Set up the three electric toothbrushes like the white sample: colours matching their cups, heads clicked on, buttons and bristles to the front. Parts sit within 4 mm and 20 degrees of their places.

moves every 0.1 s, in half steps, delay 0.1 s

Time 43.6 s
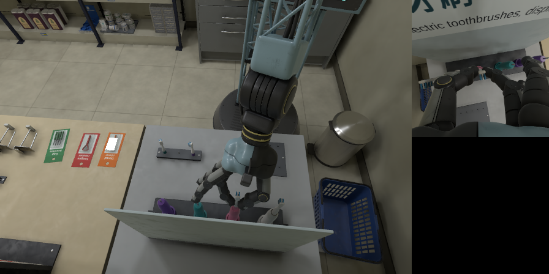C559 R519644292484586453405500532004t500486675i530595676m500512677r470603673e551489387

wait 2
R500500500
hold
R500504500
R500510500
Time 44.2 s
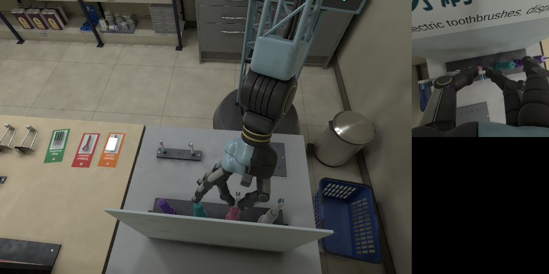C559 R520644292484586452405500532004t500486675i530595676m500512677r470603673e551489387

R500520500
R500530500
R500534500
R499536503
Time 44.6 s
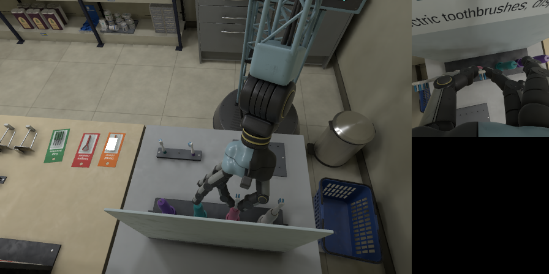C559 R520647292483586452405500532004t500486675i530595676m500513677r470603673e550491386

R499538503
R499538503
R499528503
R499514503
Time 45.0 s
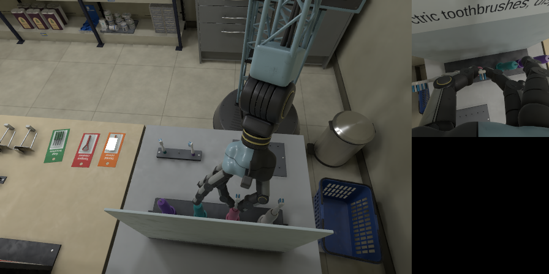C559 R520648292483586451405500532004t500486674i530595676m500513676r470603673e549492385

R498502501
R499492498
R500490500
R500490500
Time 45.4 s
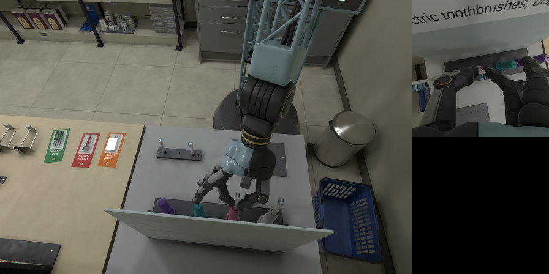C559 R520647292484586452405500532004t500486674i530595676m500513677r470603673e550491386

hold
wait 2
R500500500
R500504500
R500506500
